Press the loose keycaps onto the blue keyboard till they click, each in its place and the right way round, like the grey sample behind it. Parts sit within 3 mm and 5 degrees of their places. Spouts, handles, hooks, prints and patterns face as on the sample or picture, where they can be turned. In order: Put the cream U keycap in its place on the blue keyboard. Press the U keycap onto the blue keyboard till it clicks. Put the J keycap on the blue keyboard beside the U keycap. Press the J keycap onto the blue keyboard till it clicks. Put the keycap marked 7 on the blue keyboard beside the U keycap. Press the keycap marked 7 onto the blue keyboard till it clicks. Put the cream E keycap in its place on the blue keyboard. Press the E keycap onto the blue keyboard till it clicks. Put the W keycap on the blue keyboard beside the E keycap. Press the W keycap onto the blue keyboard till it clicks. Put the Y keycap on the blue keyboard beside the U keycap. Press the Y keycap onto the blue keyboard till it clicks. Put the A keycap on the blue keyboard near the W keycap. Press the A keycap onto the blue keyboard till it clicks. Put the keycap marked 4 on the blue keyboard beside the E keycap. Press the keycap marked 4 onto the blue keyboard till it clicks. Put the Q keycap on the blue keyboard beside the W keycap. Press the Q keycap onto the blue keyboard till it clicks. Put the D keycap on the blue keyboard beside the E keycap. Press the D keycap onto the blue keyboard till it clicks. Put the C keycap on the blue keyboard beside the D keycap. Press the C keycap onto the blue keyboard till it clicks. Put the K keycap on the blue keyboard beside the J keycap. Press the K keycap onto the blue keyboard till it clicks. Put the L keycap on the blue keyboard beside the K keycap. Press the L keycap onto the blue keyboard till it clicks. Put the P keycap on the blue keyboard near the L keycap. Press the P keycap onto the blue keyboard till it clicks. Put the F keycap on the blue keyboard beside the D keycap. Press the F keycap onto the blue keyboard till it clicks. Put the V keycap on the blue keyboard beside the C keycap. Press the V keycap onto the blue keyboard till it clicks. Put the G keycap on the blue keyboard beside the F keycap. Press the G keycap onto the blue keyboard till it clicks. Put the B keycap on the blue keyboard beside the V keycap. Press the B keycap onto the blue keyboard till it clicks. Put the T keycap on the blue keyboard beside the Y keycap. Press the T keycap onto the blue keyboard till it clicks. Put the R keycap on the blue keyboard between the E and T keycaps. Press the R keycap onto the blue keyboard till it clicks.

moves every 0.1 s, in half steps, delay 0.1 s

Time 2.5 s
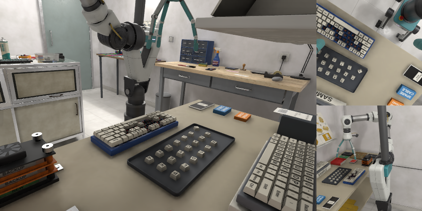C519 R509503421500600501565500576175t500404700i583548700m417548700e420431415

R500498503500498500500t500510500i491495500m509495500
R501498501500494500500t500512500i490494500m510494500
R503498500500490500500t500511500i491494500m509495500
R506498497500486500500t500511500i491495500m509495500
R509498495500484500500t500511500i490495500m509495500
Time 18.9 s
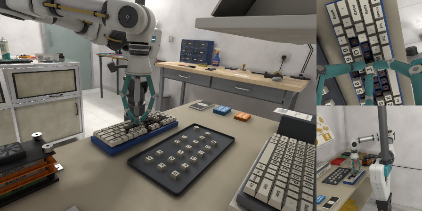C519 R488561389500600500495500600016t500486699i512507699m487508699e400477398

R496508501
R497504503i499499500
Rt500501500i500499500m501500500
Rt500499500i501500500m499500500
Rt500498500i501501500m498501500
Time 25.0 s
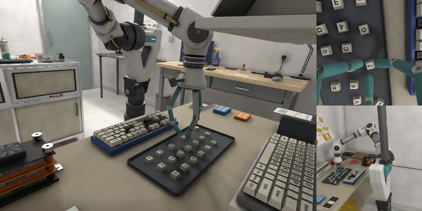C519 R527567383500600500480500598025t500481700i516510700m484509700e445458391

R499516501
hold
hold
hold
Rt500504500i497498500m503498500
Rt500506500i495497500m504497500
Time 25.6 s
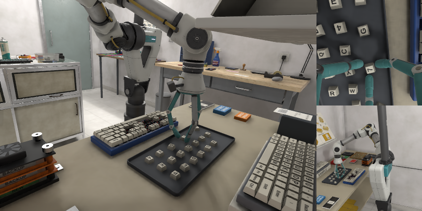C519 R526570383500600500480500598025t500481700i516510700m484509700e445459390

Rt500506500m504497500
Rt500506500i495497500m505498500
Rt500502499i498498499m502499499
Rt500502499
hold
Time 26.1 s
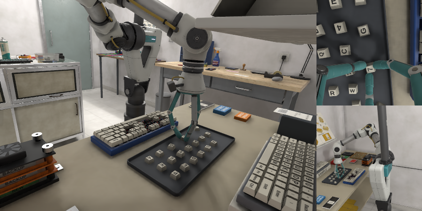C519 R526569383500600500480500598015t500486700i512507700m487507700e445459390

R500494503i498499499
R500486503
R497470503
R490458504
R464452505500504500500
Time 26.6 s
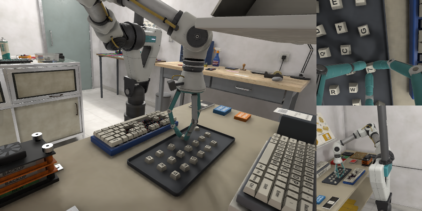C519 R526567383500600500480500598015t500487700i512507700m487507699e444458391

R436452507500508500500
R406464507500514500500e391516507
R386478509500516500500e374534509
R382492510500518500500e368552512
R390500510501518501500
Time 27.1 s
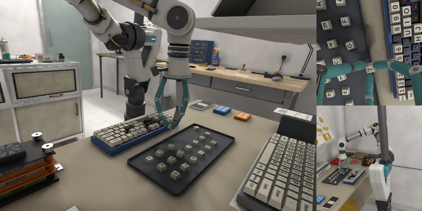C519 R510560384501600500487500599015t500487700i512507700m487507699e422461394

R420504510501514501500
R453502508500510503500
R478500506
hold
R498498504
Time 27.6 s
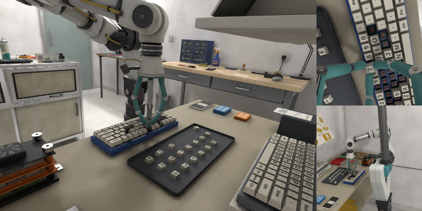C519 R497560385500600500496500600015t500487700i512507700m487507699e411467396

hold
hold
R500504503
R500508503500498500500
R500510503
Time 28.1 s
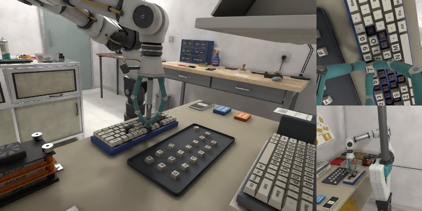C519 R497561386500600500496500600015t500487700i512507700m487507699e411467396

hold
R500502503t500501500i499500500m500499500
Rt500499500i501500500m499500500
R500498503t500498500i501501500m499501500
Rt500498500i502501500m498501500
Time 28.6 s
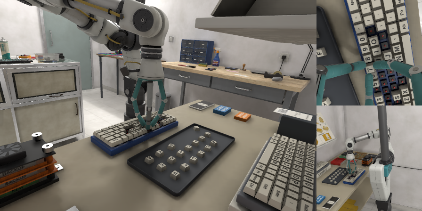C519 R497562386500600500495500600017t500486700i512508700m486507699e411467395

Rt500497500i503501500m498502500
Rt500497500i503501500
hold
R500496503
R500492503
R500488503
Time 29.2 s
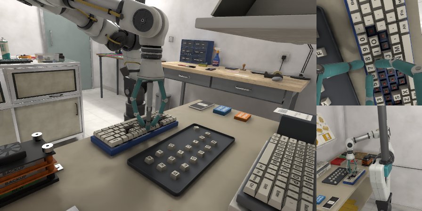C519 R497562385500600500495500600024t500482700i516509700m484509700e411467396

hold
hold
hold
hold
R501498504t500506500i495497500m504497500
R503498506
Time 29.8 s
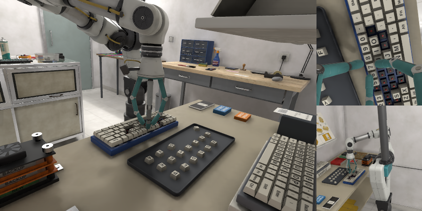C519 R497561386500600500495500600018t500485700i514508700m486508700e411467396

Rt500506500i495497500m504497500
Rt500506500i495497500m504497500
R501500504t500506500i495497500m504498500
Rt500506500i495497500m505498500
R500504503t500506500i495497500m505498500
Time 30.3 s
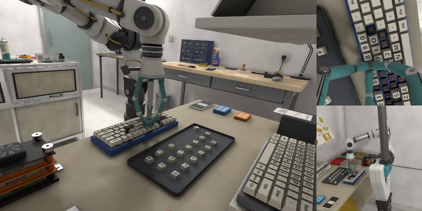C519 R497561386500600500495500600003t500494700i507504700m492505700e412467396

R500508503i496497500m504497500
R498514504t500503499m505497500
R500520503t500504498i496497498m503498498
R500528503m503498498
R499534501
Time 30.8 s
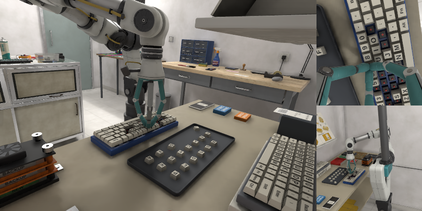C519 R497563386500600500495500600000t500495700i506503699m494504699e412467395

R500534503
hold
hold
hold
R497510503
R499490501
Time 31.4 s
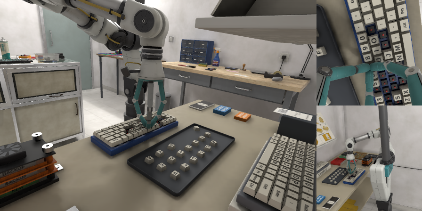C519 R497563386500600499495501600000t500495699i506504699m494504699e412466395

R502482496t500499500i499499500m499500500
R508480488t500492500i506503500m494503500
R521476467t500487500i510505500m490505500
R534480442499498499500t500488500i510506500
R548490419m495503500e556488484
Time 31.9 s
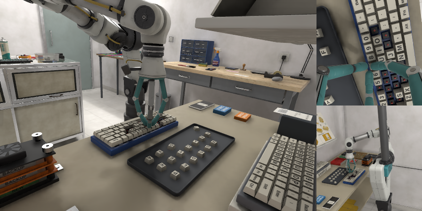C519 R499560382500600500495500600017t500485700i513507700m487507699e415464395

R554502405500496500500t500498500e570494479
R556516398500496500500
R557524399
R550528412499496499500
R539526433
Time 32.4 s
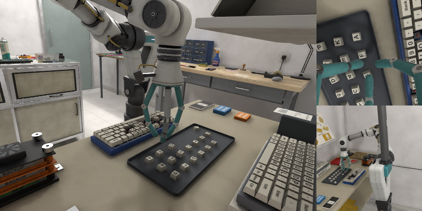C519 R511563360499600501492499600025t500481700i516510699m484509699e432463391

R523520457
R512512478
hold
hold
hold
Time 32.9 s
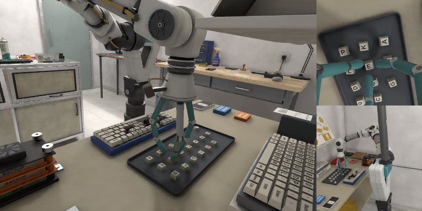C519 R514566354500600501491499600025t500481700i516510699m484509699e437464389

hold
R500508503499498499500
R501516501
R501520501
R501516501t500503500i498499500m502499500
Rt500505500i496498500m504498500
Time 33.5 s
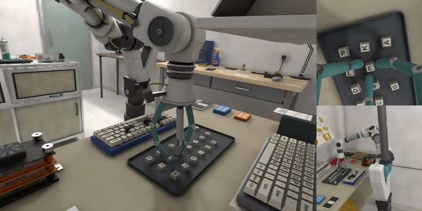C519 R514569353501600500490500600024t500482700i516510699m484509699e437465389

Rt500505500
Rt500505500i496497500m504498500
Rt500505500i496497500m504498500
Rt500502499i498499499m501499499
Rm501499499
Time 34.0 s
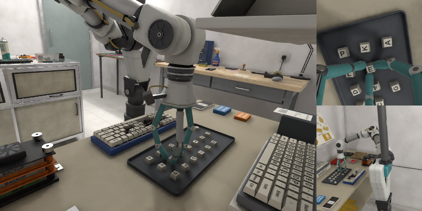C519 R515570353501600500490500600015t500487700i512508700m488508700e437465389

R498494504
R498486504
R498470504
R500456506499496501500
R498448515499488501500
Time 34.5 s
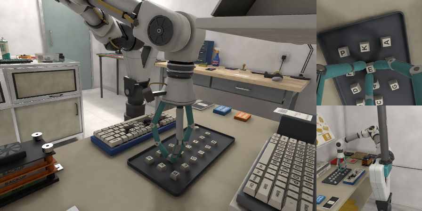C519 R514566353501600500490500599016t500487699i512508699m488508699e436464389

R494446529500476500500e480494505
R490456549500458500500e469500504
R485468564501442501500
R482482584501428501500
R481492598501420501500
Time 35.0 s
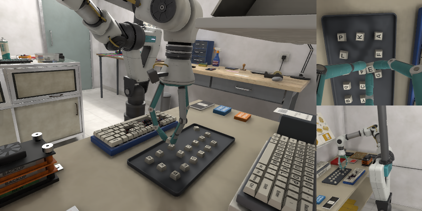C519 R512558363500600500460500592016t500487699i512508699m488508699e430462391

R478496607500414500500
R478498609500412500500
R478500609500412500500e460518504
R479502608500414500500e467520503
R479504602501414501500e473522500
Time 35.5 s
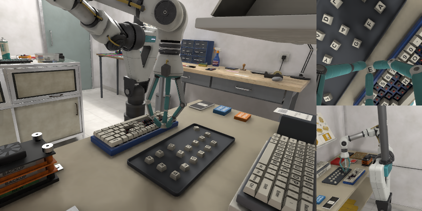C519 R508559385500600500414500550016t500487699i512508699m488508699e422464393

R481504595501418501500
R485506579501426501500
R488506562500438500500
R492504539500456500500
R495502524503472500500
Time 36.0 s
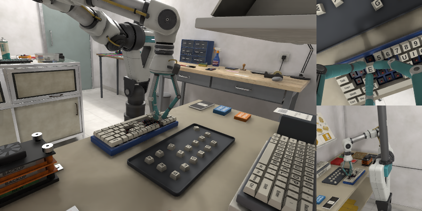C519 R506560400500600500400500501016t500487699i512508699m488508699e420465393

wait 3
R500498503
hold
hold
R500504503
R500510503497498500500
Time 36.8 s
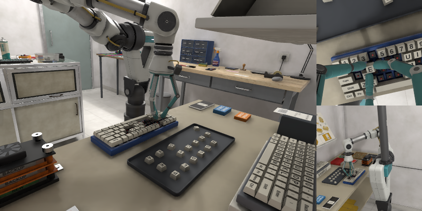C519 R505560402500600501400500496016t500487699i512508699m488508699e420466393

R500512503
Rt500501500i499499500
Rt500501500m501500500
Rt500499500i501500500m499500500
Rt500499500i501501500m499501500
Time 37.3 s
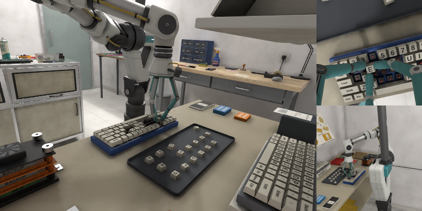C519 R505562402500600500400500495016t500486699i513508699m487508699e420466393

Rt500498500i502501500m498501500
Rt500497500i502501500m498501500
Rt500497500m498501500
hold
Rt500499500
R500494503i501500500
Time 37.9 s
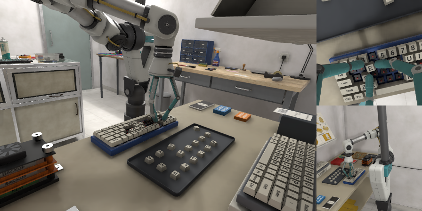C519 R505562402500600500400500495023t500482699i515509699m485509699e420466393

R500490503
R500488503
hold
hold
R500498503
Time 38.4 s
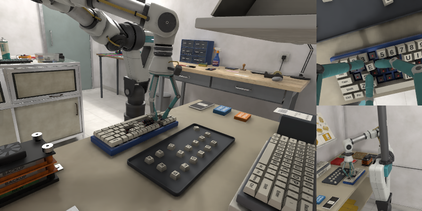C519 R505561402500600500400500495023t500482699i516509700m485509699e420465393

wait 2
R499498501t500505500i496497500m504497500
R497498500
Rt500505500i496498500
R497500503t500505500i495498500m504498500
Rt500505500i496498500m504498500
Rt500505500i496497500m504498500
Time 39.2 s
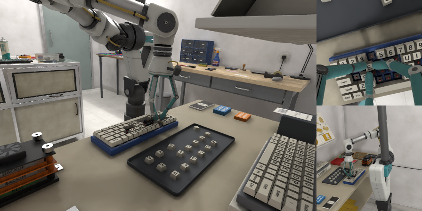C519 R505561401500600500400500495006t500491699i509505700m491505699e419466393

R500502503t500505500i496497500m504498500
R500504503500502500500t500505500i496497500m504498500
R500504503500508500500t500504500i495498500m504498500
R501502501500516500500t500501500i499499500m501499500
R500502503500522500500t500503499i497498499m502498499
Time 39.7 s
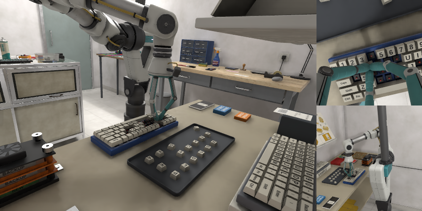C519 R505562401500600500400500498000t500495700i506504700m494504700e419466393

R500502503500524500500m503498499
R500494503500518500500
R498486504
R495480513
R490478522
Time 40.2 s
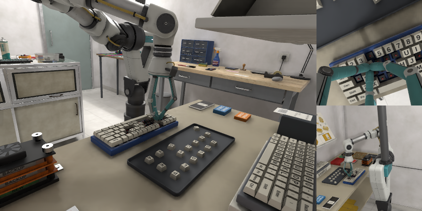C519 R505561402500600500400500509000t500495700i506504700m494504700e419465393

R490482522
hold
hold
hold
R505506493
R511512485
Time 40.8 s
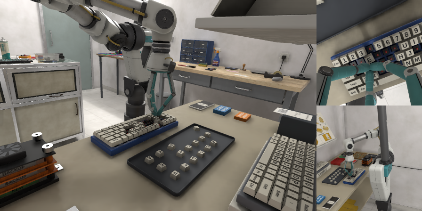C519 R503559404500600500400500510000t500495700i506504700m494504700e418465394

R511516485e506514492
R506516492500502500500
R501510499500508500500
R500506503500516500500
R500502503500520500500
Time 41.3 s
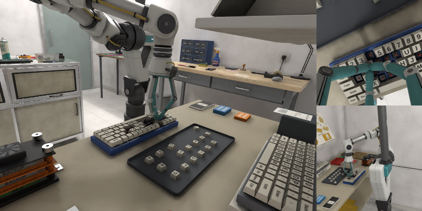C519 R505562401500600501401500513000t500495700i506504700m494504700e420466393

R500502503500522500500i497498499
R500494503499516499500
R500486506
R496478514
R493476522
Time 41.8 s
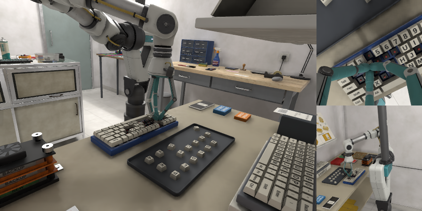C519 R505561402500600500403500523000t500495700i506504700m494504700e419465393

R493482522
hold
hold
hold
R503506492
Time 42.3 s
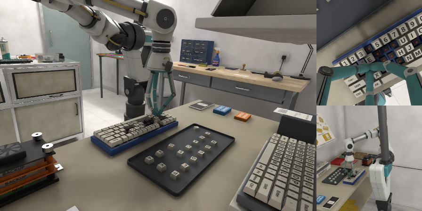C519 R504559404500600500403500523000t500495700i506504700m494504700e418465394

R506512483
R506520483
R503520492
R500522500
R500522503
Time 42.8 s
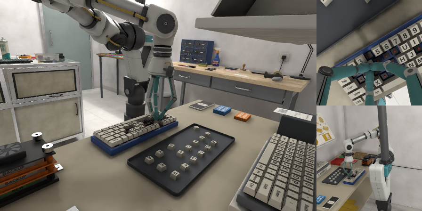C519 R505562402500600500403500523000t500495700i506504700m495504700e419465393

R500528503
R499536501
R499536501501500501500
hold
R499534501
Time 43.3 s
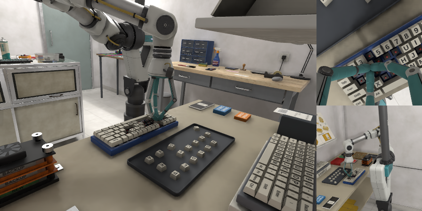C519 R505563402501600500403501523000t500497699i506505699m495505699e420465393

hold
hold
R497510503
R499490501
R504484499t500497500i500499500m499499500
R517480495500498500500t500491500i506503500m493502500e507498499
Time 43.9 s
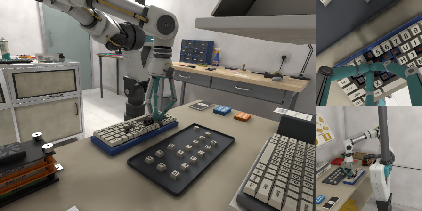C519 R505562401500600501403500523000t500495700i506504700m494504700e420465393

R542478486500494500500t500487500i510505500m490505500
R571480474500490500500t500489500i509505500m491505500
R598490460499488499500m495503500
R614502453499486499500i502501500
R621516452499484499500e619494489
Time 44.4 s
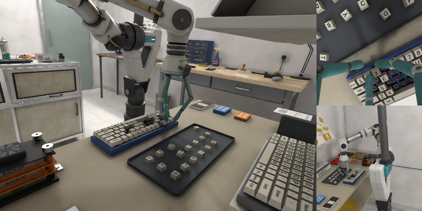C519 R522560393500600501401499516024t500481699i516509699m484509699e435459391

R618524452499484499500e619510489
R603530458499484499500e602520491
R582528466499486499500e580526493
R552520480e550520495
R527512491499494499500
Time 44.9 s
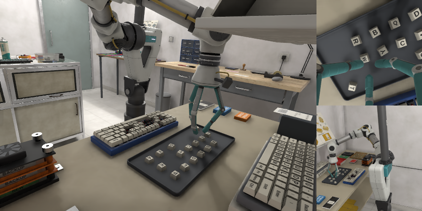C519 R540566385499600501400499506024t500481699i516509699m484509699e456462390

hold
hold
hold
R500508503
R501516501
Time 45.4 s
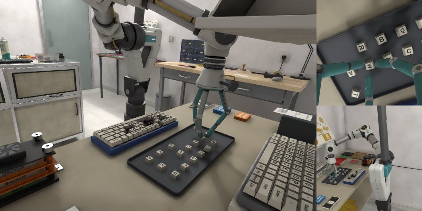C519 R541566385500600500400500505024t500481699i516509699m484509699e458462390

R501520501
R501518501t500502500i498499500m502499500
Rt500504500i496498500m504498500
Rt500504500
Rt500504500i496498500m504498500
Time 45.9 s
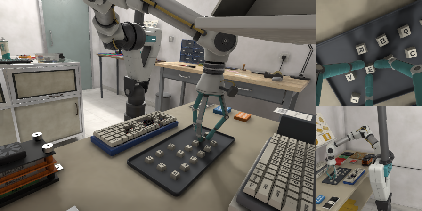C519 R541570385500600500400500505017t500485699i513508699m487508699e459463389

Rt500504500i496497500m504497500
Rt500501499i498499499m502499499
Rt500500499
R500494503
R500486503t500501500m501499500
R500470503500498500500i499499500
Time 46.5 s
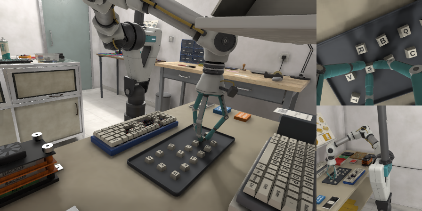C519 R541569385500600500400500505016t500485699i512507699m488507699e458463389

R497458506500496500500
R491450508500486500500
R482448513500474500500
R468456521500454500500
R455470530500438500500e448504496
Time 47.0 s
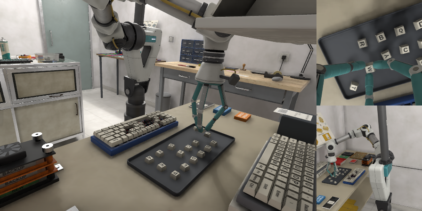C519 R539560386500600500400500492016t500485699i512507700m488507700e454460390

R442484537500422500500e435518491
R433492542500412500500
R427496545500406500500
R424498547501404501500
R425500549500404503500
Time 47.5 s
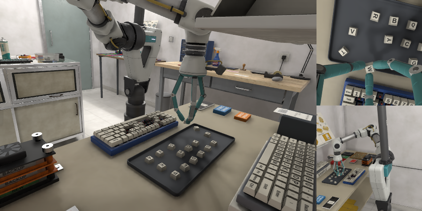C519 R524558395500600500429501430016t500485699i512507700m488507700e439462389

R427502547500404503500e428532498
R431504546500406500500
R437506541500408500500
R446506533501418501500
R459506526500432503500
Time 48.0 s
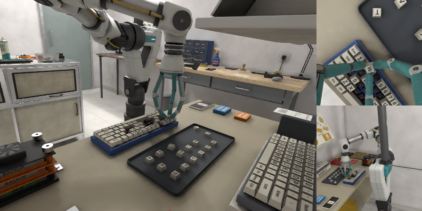C519 R511560403500600500481500402016t500485699i512507700m488507700e425468390

R474504519500452503500
R487504512500470500500
R495500507500484500500
hold
hold
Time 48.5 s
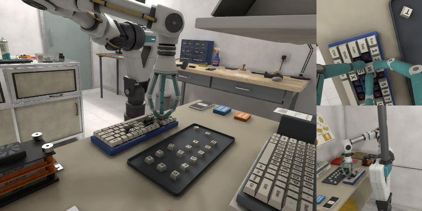C519 R508561405500600500505500400016t500485699i512507700m488507700e423470390

hold
R498502504
R496508504
hold
R497504503
R500500503t500501500i500499500m501500500
